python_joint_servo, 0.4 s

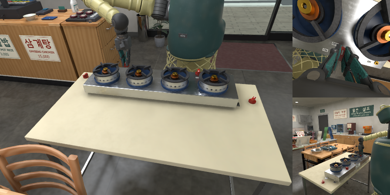R joints 121 56 62 127 -77 -79 51, 575 -218 144, -1 0 -100, 26 -97 0, 12. Torso joints 523. Base. Camera 1388 394 665, -67 -40 -62, -47 88 -6
arm.servo_j([2.116, 0.975, 1.081, 2.224, -1.345, -1.381, 0.889])
arm.gripper.move(0.012)
torso.move(0.523)
base.move(0.000, 0.000, 0.000)

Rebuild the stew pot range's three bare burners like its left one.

arm.servo_j([2.107, 0.975, 1.081, 2.225, -1.354, -1.378, 0.892])
arm.gripper.move(0.000)
torso.move(0.524)
